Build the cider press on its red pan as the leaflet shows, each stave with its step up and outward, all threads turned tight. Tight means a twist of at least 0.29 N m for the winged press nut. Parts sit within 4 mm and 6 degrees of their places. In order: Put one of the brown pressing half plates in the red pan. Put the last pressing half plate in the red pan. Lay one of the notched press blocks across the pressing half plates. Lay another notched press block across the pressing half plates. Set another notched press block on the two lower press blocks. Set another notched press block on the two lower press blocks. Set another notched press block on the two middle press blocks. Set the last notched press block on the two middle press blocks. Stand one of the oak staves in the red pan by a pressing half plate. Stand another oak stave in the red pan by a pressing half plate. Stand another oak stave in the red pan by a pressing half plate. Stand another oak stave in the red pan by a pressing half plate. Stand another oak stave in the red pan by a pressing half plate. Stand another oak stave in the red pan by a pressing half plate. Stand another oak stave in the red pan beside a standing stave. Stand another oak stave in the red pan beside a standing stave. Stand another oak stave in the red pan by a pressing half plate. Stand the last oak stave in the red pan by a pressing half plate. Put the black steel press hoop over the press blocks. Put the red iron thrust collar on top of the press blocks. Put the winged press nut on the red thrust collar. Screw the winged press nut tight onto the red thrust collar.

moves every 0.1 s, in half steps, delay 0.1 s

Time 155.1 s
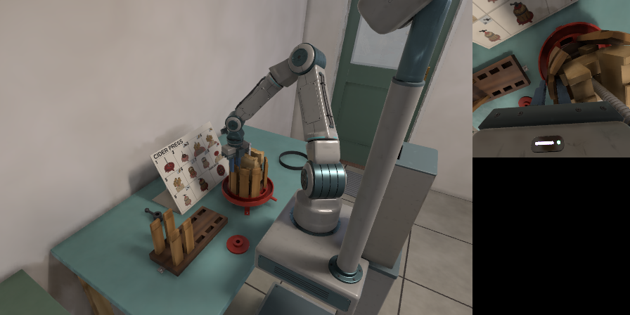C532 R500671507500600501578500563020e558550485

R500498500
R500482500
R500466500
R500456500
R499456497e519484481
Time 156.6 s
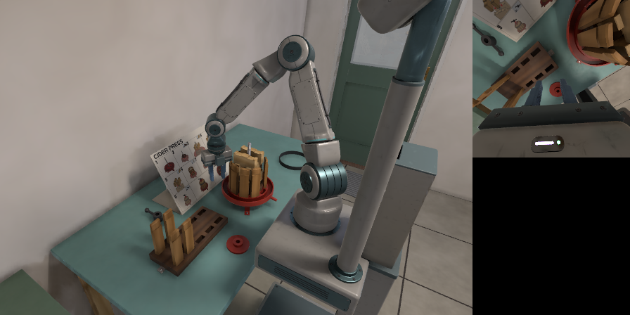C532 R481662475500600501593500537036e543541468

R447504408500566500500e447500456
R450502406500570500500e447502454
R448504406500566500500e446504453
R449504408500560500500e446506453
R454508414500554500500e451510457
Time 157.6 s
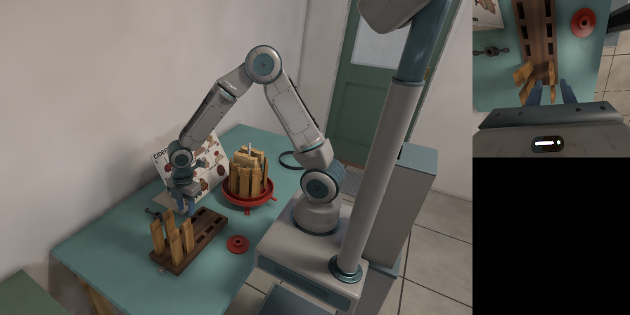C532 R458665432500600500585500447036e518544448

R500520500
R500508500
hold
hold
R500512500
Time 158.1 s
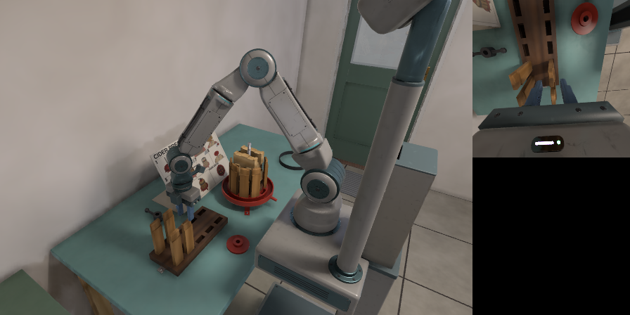C532 R457669432500600500584500446036e515546448

R501524498500502500500
R499538497
R499544497500502500500
R498538499
R500526500
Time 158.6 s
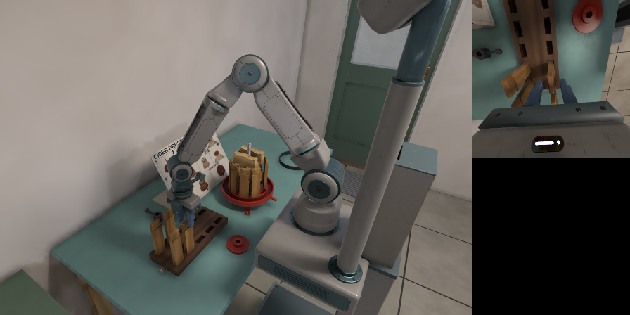C532 R457678432500600500583500445036e510550447

R500514500
hold
hold
R502500501500500500464
hold
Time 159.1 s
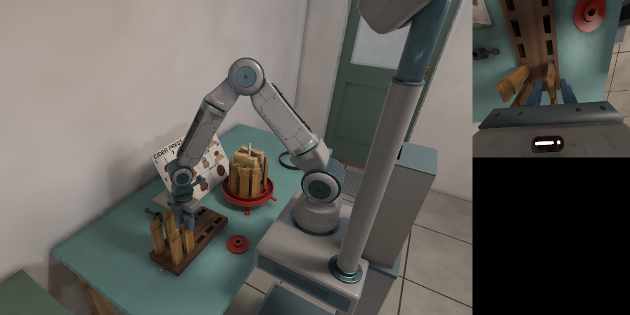C532 R457681431500600500583500445036e507552447

hold
hold
R500496500
R500480500
R500464500
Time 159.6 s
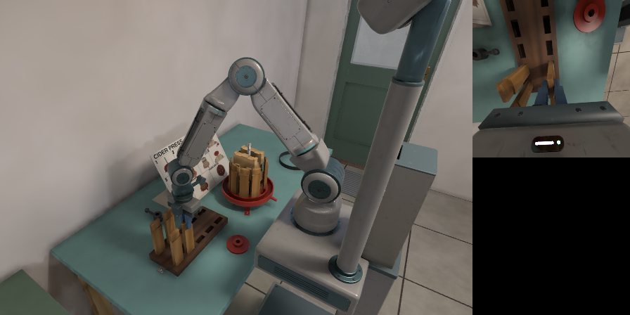C532 R457680432500600500583500445011e507552447

R502456501e530478505
R505456506e531478508
R518464523e537478510
R536474539e544474514
R557476558e558470516
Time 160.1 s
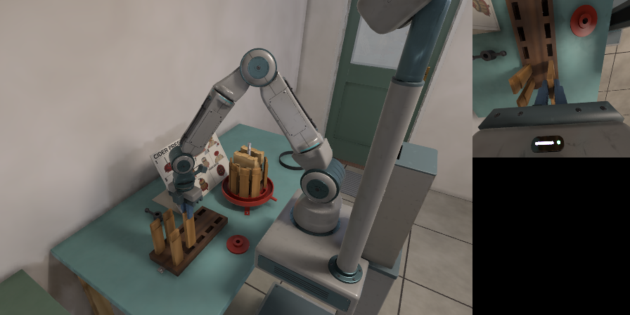C532 R460670435500600500583500445011e515546448

R572474569e570466516
R582474572500500500500e578466512
R584476571e578468506
R585478569e574470498
R588480568e571474493
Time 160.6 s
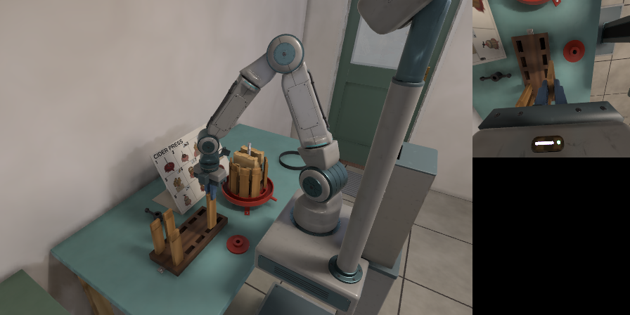C532 R480663453500600500583500445011e534537451

R591482565
R591482563
R591484563
R591486563
R591488563
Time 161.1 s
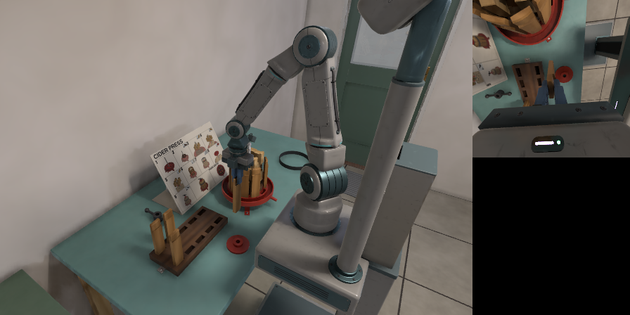C532 R505659470500600500583500445011e552531447

R591488565
R590490566
R589492570
R580498578500498500500
R565502586
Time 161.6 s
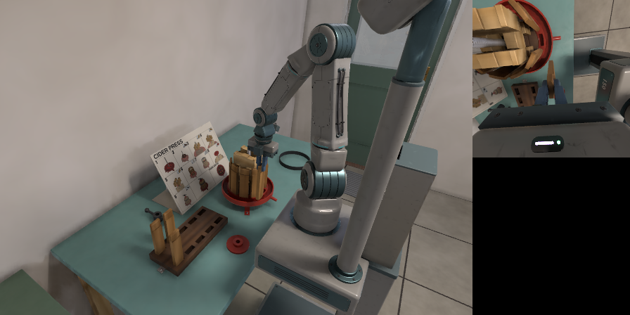C532 R527656486500600500583500445011e561529443

R537508589e519516567
R507512584e512522575
R492518558e501522561
R486522529
R490524512
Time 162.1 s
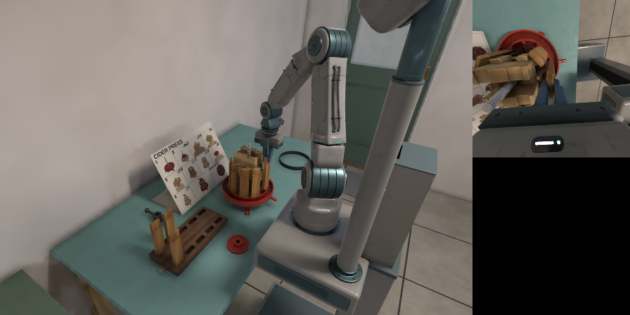C532 R535660508500600500584500445011e565533459

R495524503
R497516501
R500506500
hold
hold
hold
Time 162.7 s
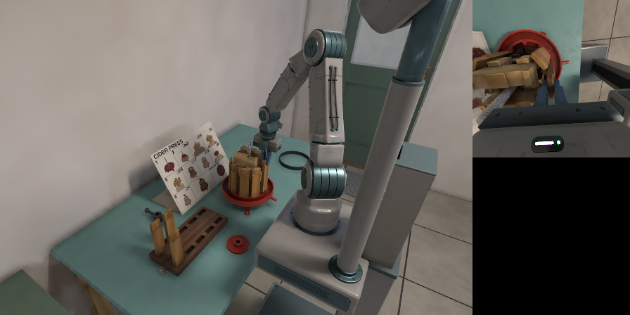C532 R534664509500600500584500445011e563536464

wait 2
R497506501
R493510502
R493508502501498498500
hold
R500506500500500500500
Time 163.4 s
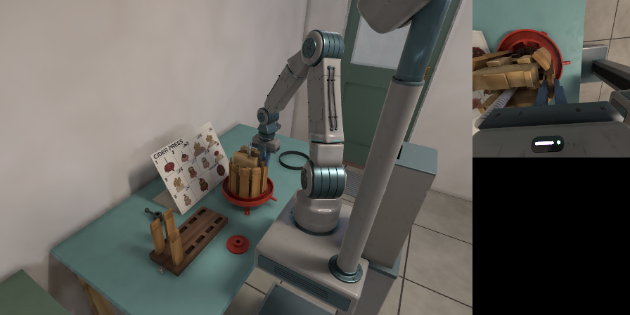C532 R533665509500600500584500446011e563536465

R500512500
R500518500
R500520500
R501522498
R501522498
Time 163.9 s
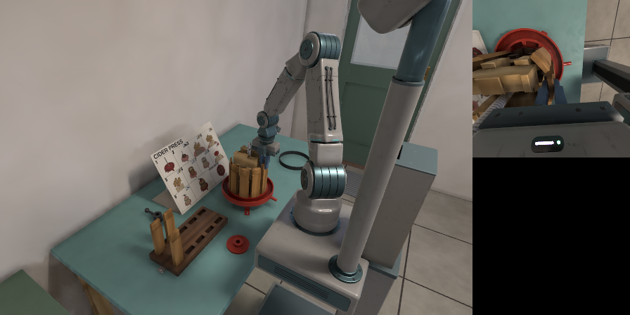C532 R533669509500600500584500446011e562538468

R500512500
R500504500
hold
hold
R500504500500500500510
R500504500500500500509
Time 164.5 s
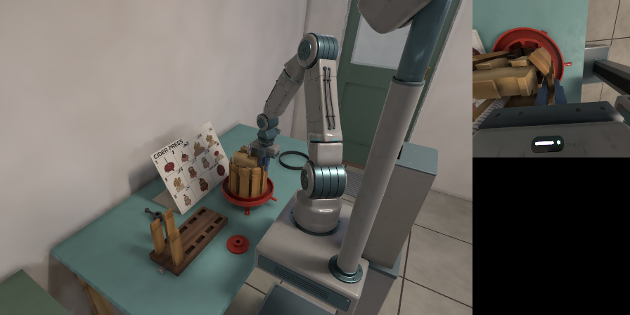C532 R533671509500600500584500446011e561539470

hold
hold
R500492500
R500476500
R502460501
R503450499
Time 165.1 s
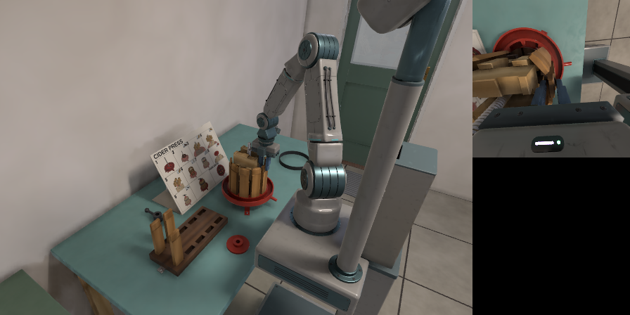C532 R533669509500600500584500446020e561538469

R502446492
R505442483
R494446465
R469458446
R441474435
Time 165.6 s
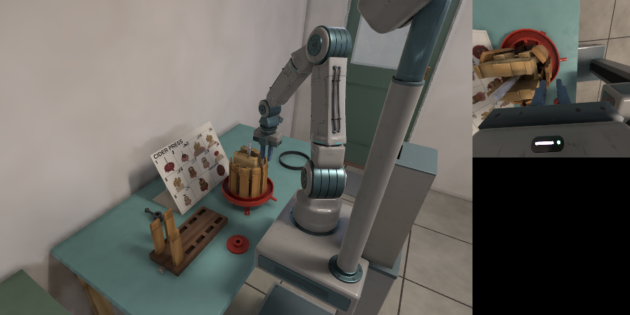C532 R533656506500600501584500446020e563532454

R424490436
R417502438497500501516
R414508441e481506508
R411510442500500500500e475508519
R411512444
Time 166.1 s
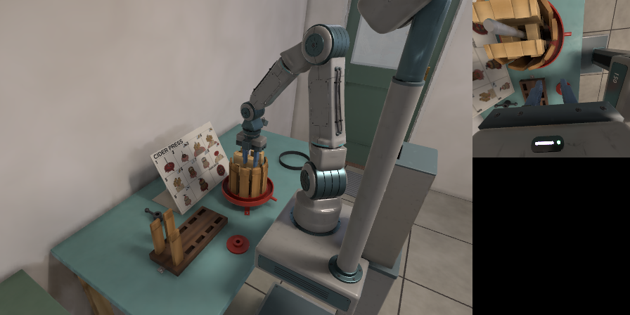C532 R513653488500600500584500446036e558530447

R408514446
R408516446
R408516448
R408516448
R409516448
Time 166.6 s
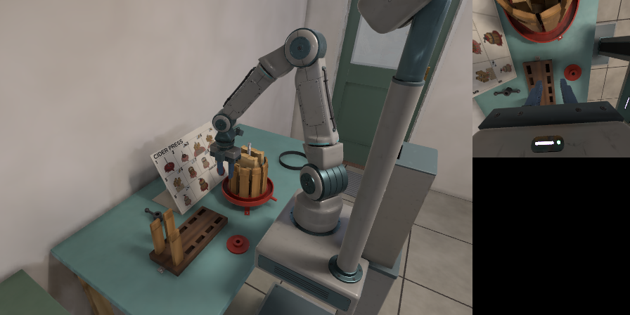C532 R489656473501600500584500446036e546534454

R409516448e438528518
R409516448
R408516448
R408514448
R409514448
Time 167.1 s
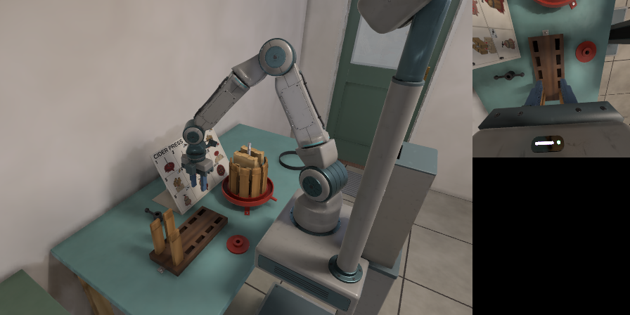C532 R466660461500600500584500446036e528542457

R413514449e435540494
R417512451e440540491
R433512460e449534490
R456512473e465524491
R477518486e478516497
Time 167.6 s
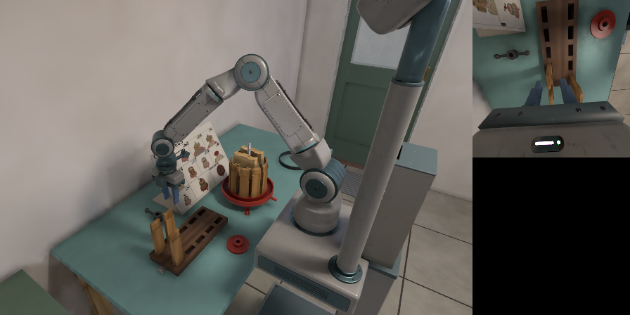C532 R441664446501600500584499446036e510552455

R493526496e483514501
R500526500e489510503
R502514501
R500504500
R500500500
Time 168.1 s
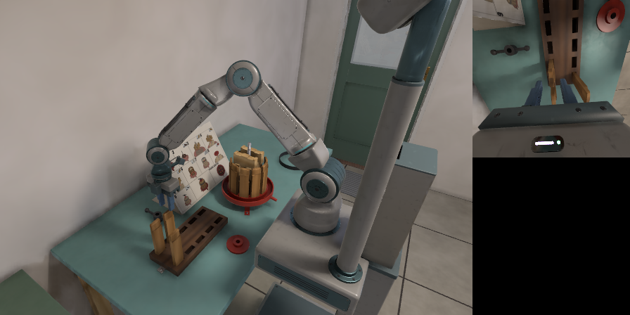C532 R438669444500600500584500446036e506556455

hold
hold
R500510500
R500524500
R501538498
R500542500
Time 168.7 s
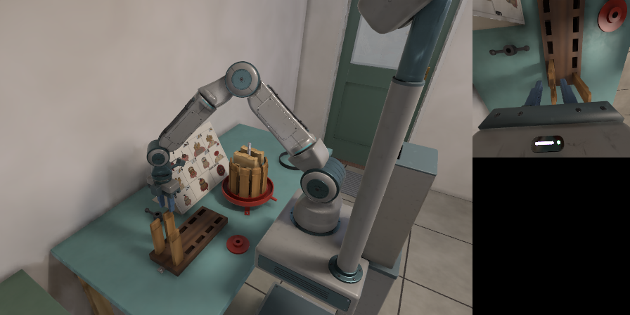C532 R438672444500600500584500446036e505557455

R502538501
R500526500
R500514500
R500506500502500501464
hold
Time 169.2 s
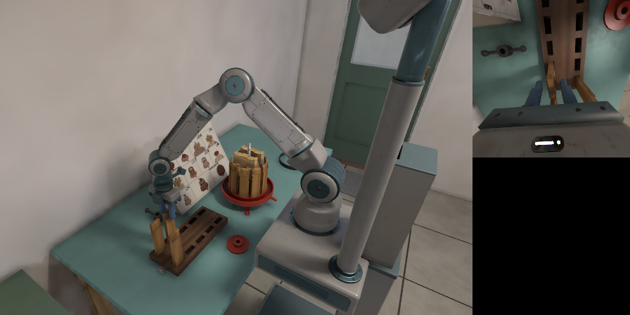C532 R438680444500600500584500446036e501561455

R500498500500500500500
hold
R499496502
R500482500
R500464500
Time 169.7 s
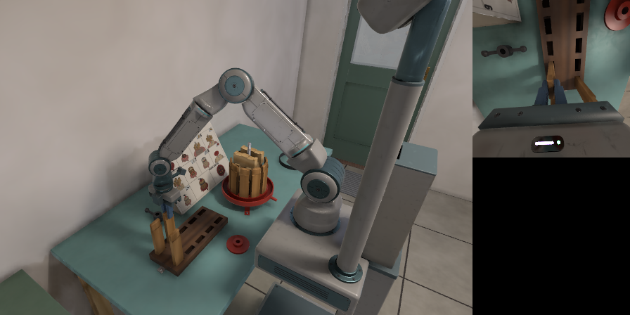C532 R438680444500600500584500446011e501561455

R502456501e522480505
R503458503500496500500
R511466512500484500500
R520472523500468500500
R528474543500448500500
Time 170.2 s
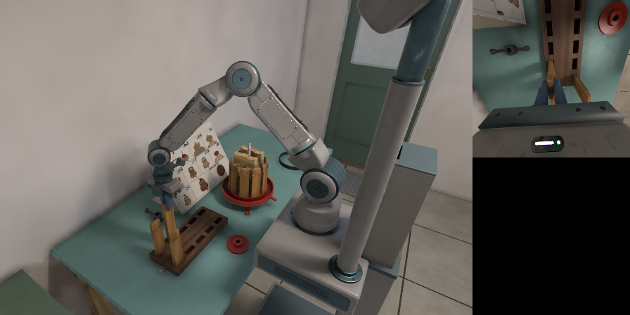C532 R439671445500600500585500448011e506556456

R536474558498434499500
R539474569498428499500e552490554
R540476573500428500500e553494557
R538478579500426500500e554498555
R538480584500426500500e555502553
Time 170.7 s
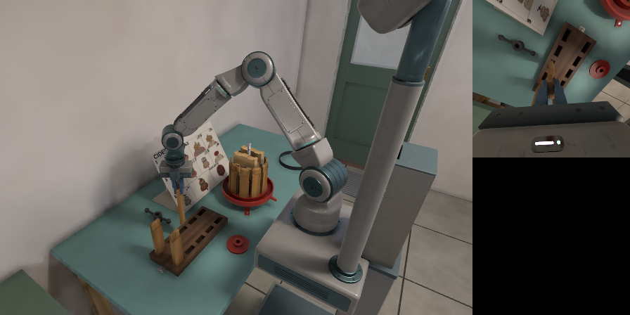C532 R449664461499600500600501506011e519552467

R538482585501426498500e555508553
R537484589501426498500
R537486594500426500500
R537488596500426500500
R539490596500424500500
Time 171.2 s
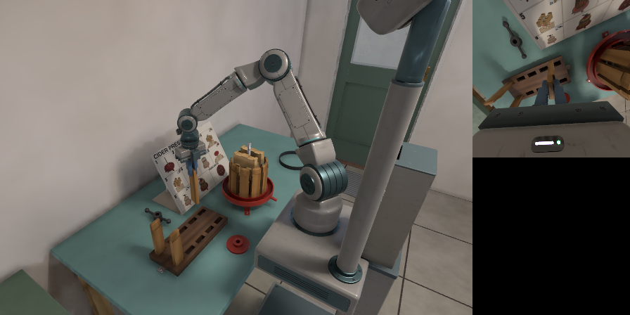C532 R459659484500600500573500569011e534554481

R539492596500424500500e554530555
R541492595500426500500e554534555
R544494594500426500500e552534548
R545498590500426500500e552534542
R549500585500426500500e551534537
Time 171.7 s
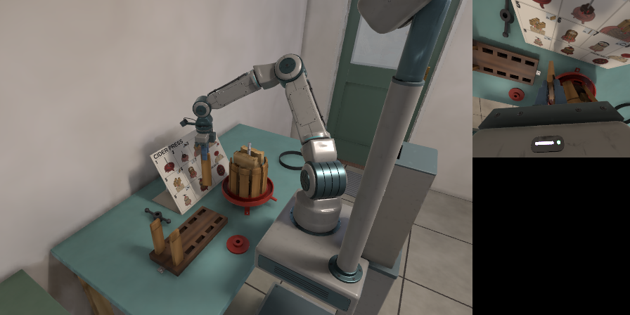C532 R470656510499600500511500599011e549562495

R554500576502424501500e555532532
R558500567502424501500e557528526
R565504554500426500500e560524521
R569506541500428500500e564520516
R567508521500436500500e563514507
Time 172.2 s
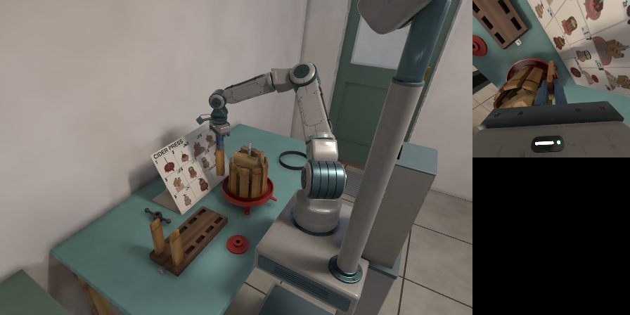C532 R485657530500600500445500583011e564570504

R560508504500448500500e556508503
R539512496501466498500e537506501
R520518496501484498500
R508524496500494500500
R503524497
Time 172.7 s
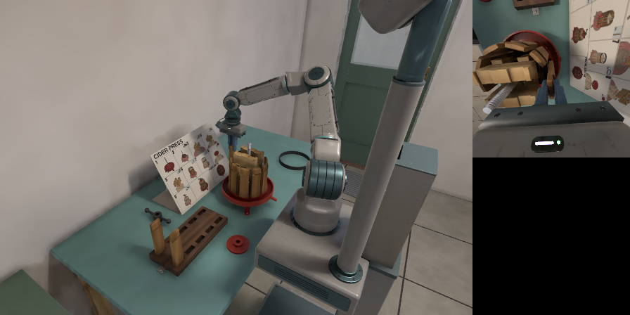C532 R498659532500600500417500555011e576573505

R503516499
hold
R498500499
hold
hold
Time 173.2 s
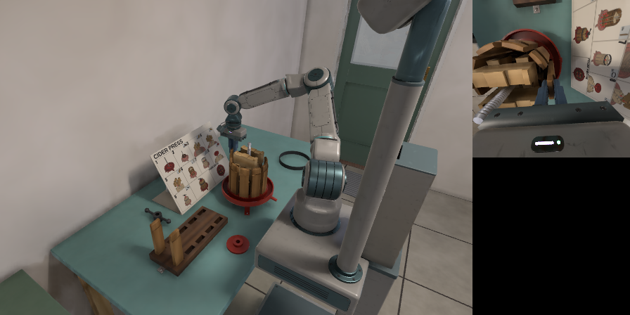C532 R498664532500600500416500554011e576574506

hold
hold
R504504495
R507510492
R504508495499502502500
R501504498
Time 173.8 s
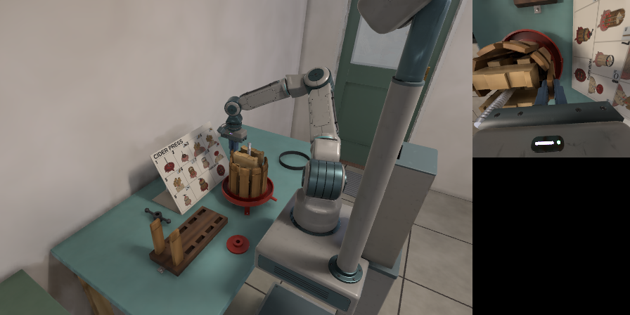C532 R499665531500600500416500554011e577574505

R500506500
R500512500
R500516500
R500520500
R501522498
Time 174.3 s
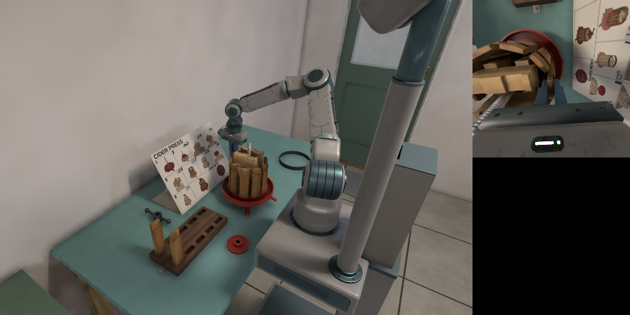C532 R499668531499600500416500555011e577575506

R501522498
hold
R500504500
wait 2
R500504500500500500510
R500504500500500500509
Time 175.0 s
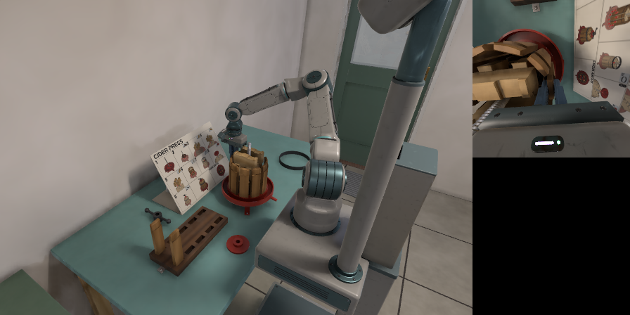C532 R499671530499600500416499555011e576577507

hold
hold
R502490501
R501472503
R499458502e507486492
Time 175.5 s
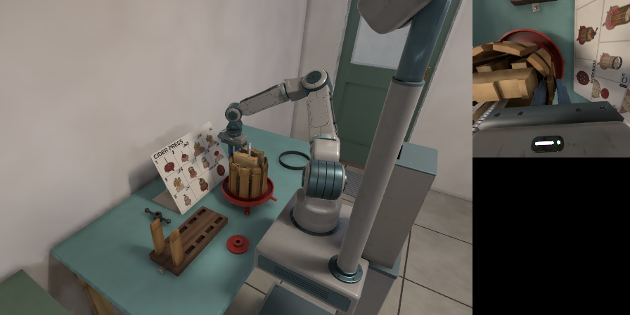C532 R499671530499600500416499555020e576576507

R498454499
R488458505500504500500
R472464510500512500500
R449472503498528499500
R431478485498550499500
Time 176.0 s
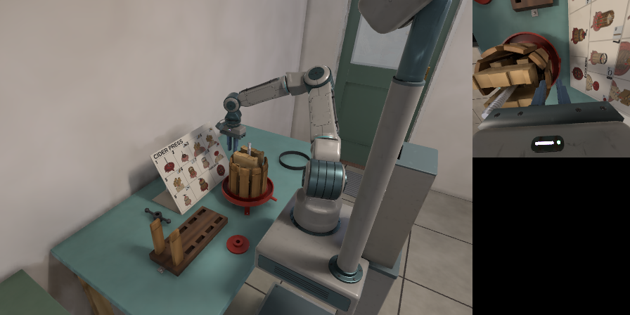C532 R496660531499600500419499558020e575572505

R422484461501564498516e430480488
R426490441503572499500e433476481
R433496428500574500500
R441498420500574500500
R443500415500574500500
